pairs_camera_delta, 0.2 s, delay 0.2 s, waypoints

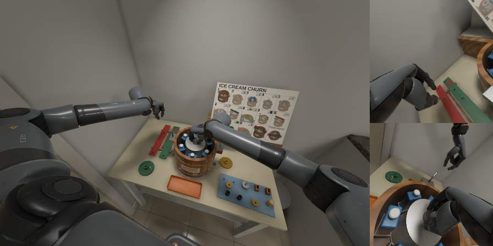R 61 101 703, -1 73 68, -78 -44 45, 23, tips 17 26 124, 25 66 125, 6 66 124, -14 43 56. L -157 -43 766, 1 73 68, -38 63 -68, 4, tips 16 -32 124, 25 -61 125, 6 -44 75, -13 -40 66. Base. Camera 745, 0 -74 -67

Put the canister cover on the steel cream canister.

R: position x=+0 y=+7 z=+7 rotation rx=-0.3 ry=+0.2 rz=+0.3 grip=-14 thumb thumb_x=+3 thumb_y=+23 thumb_z=-7 index index_x=-1 index_y=-13 index_z=-4 middle middle_x=+0 middle_y=-10 middle_z=-4 ring ring_x=+0 ring_y=+0 ring_z=+0 | L: position x=+1 y=+0 z=+0 grip=+1 thumb thumb_x=+0 thumb_y=+0 thumb_z=+0 index index_x=+0 index_y=-1 index_z=+0 middle middle_x=+0 middle_y=+0 middle_z=+0 ring ring_x=+0 ring_y=+0 ring_z=+0 | base forward=+0 left=+0 turn_left=+0.0
